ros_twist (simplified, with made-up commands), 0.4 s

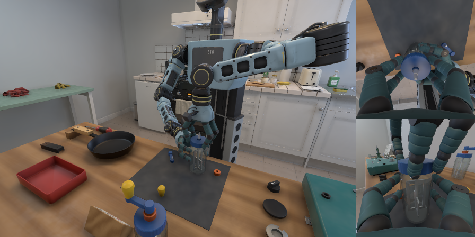R 403 238 76, 26 97 0, 97 -26 0, 57, tips 19 -35 130, 19 38 131, -19 38 131, -19 -35 131. L 405 242 126, -1 0 -100, 21 -98 0, 46, tips 19 31 131, 19 -31 131, -19 -31 131, -19 31 131. Base. Camera 787 578 410, -60 -71 -37, -76 65 1

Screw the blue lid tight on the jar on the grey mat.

right_twist: {linear: {x: 0.000, y: 0.000, z: 0.000}, angular: {x: 0.00, y: 0.00, z: 0.00}}
right_gripper: {position: 0.042}
right_thumb: {thumb_x: 0.000, thumb_y: 0.000, thumb_z: 0.000}
right_index: {index_x: 0.000, index_y: 0.000, index_z: 0.000}
right_middle: {middle_x: 0.000, middle_y: 0.000, middle_z: 0.000}
right_ring: {ring_x: 0.000, ring_y: 0.000, ring_z: 0.000}
left_twist: {linear: {x: 0.000, y: -0.001, z: 0.000}, angular: {x: -0.01, y: 0.00, z: -2.06}}
left_gripper: {position: 0.031}
left_thumb: {thumb_x: 0.000, thumb_y: 0.000, thumb_z: 0.000}
left_index: {index_x: 0.000, index_y: 0.000, index_z: 0.000}
left_middle: {middle_x: 0.000, middle_y: 0.000, middle_z: 0.000}
left_ring: {ring_x: 0.000, ring_y: 0.000, ring_z: 0.000}
cmd_vel: {linear: {x: 0.000, y: 0.000}, angular: {z: 0.000}}
